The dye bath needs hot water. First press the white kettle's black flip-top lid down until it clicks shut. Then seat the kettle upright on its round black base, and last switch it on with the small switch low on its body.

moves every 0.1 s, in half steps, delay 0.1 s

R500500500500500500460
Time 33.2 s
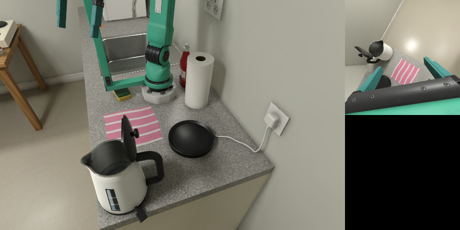C544 R436556387477590462414499550110

R511506491497502497460
R527518478494506495460
R551534457488510490460
R572550438483514483460
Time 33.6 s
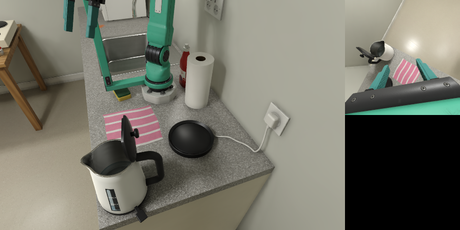C544 R439558385478589461414501552070

R590560424479518479460
R599566416475522473460
R604568413477524469472
R607568413478524468500
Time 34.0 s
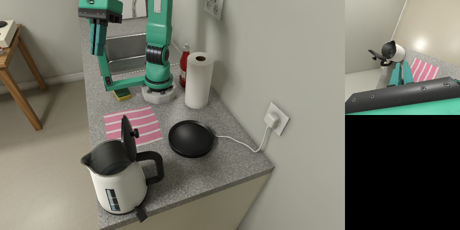C544 R452568373484586452422518559000

R609568411480524465500
R609568411480526465500
R607568410483528462500
R604570410483530459500
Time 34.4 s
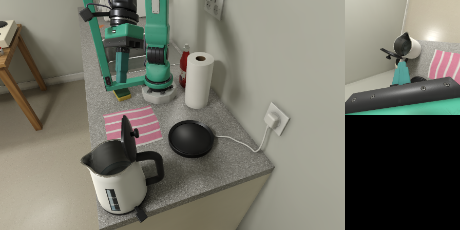C544 R468579358492583445436539567000

R596570408484534457500
R585572405486538456500
R570564413489536458500
R554554425490532465500
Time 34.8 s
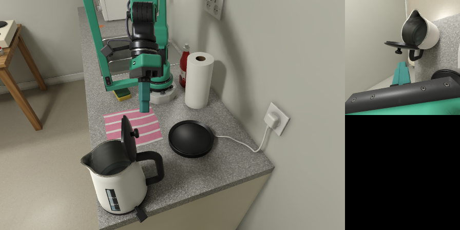C544 R483590343500579439462557573000

R536536449493522475500
hold
R509506489
hold
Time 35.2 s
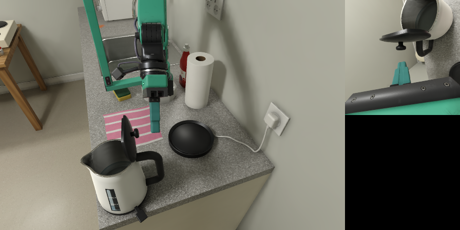C544 R489596335503576436479564574000

hold
hold
R484502497500504500500
R467504495500508500500
R448504492500512500500
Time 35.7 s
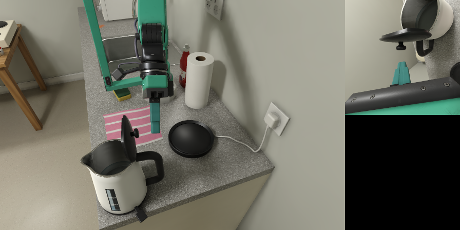C544 R488596335503576435480564574000

R438500492500514500500
R433496489500514500500
R428494488500516500500
R427498490500516500500
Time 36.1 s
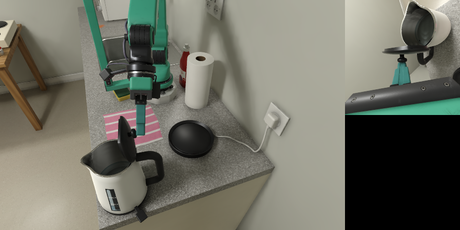C544 R478596333498576435486564576000

R425504488500516500500
R427516490500516500500
R430526489500514500500
R438534492500512500500
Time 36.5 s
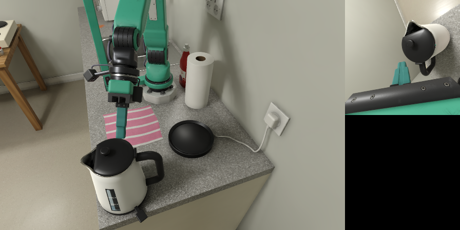C544 R467598331492576436493564577000

R446538493500510500500
R457538495500508500500
R469534497500506500500
R477528499500504500500
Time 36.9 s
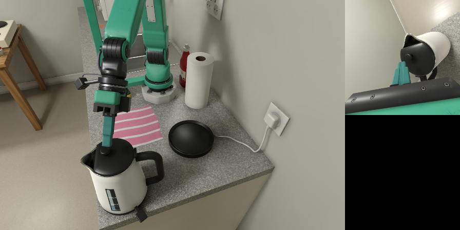C544 R458604330488576437497564577000

R483522498
R490514499500502500500
hold
R497504500
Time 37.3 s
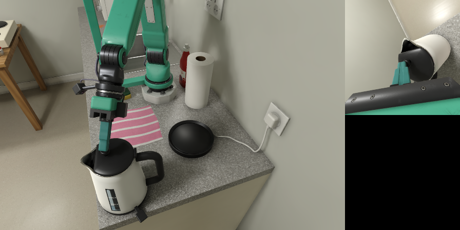C544 R456607330487576437498564577000

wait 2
R500486500
R506472502503498500540
R529466509511494499540
R558476519521488497540
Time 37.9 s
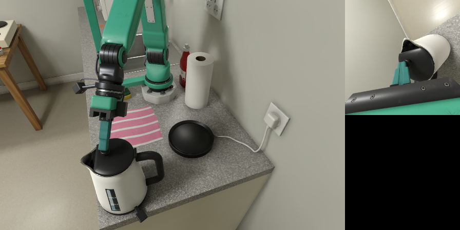C544 R456605330487577437499563577000

R581500525527484497540
R587522528530482496527
R586544527528482498500
R575556523527484497500
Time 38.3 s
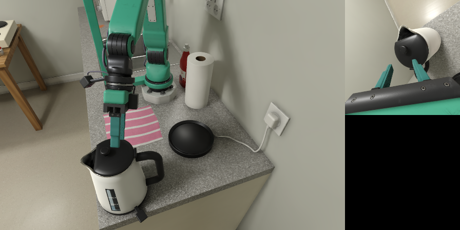C544 R467604333493584447493553584052

R562554520521486497500
R548546515517490499500
R529528509
hold
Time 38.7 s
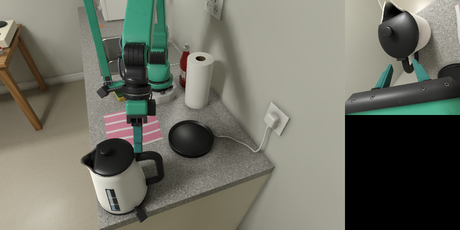C544 R477612337498591458487542590052

hold
R503500500
hold
hold
R501516493
